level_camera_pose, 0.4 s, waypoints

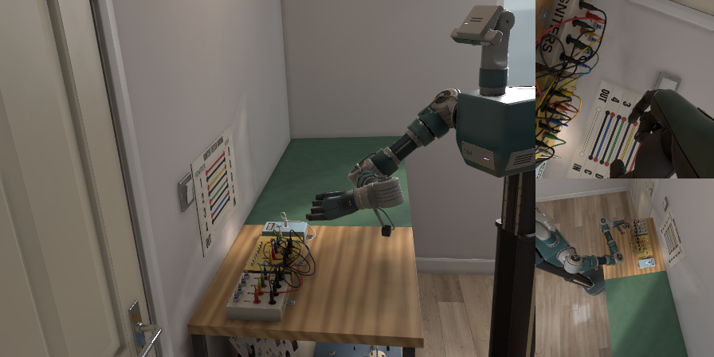R 95 634 1409, -51 37 78, -84 -2 -54, 34, tips 16 13 110, 15 81 111, 6 44 74, -10 40 66, -21 39 60. Base. Camera 851, -3 34 94, 100 8 0
R524658602449537578416498446034t500500500i500500500m500500500r500500500l500500500 B500500500

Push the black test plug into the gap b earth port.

R533653600446537576418498443034 B500501500
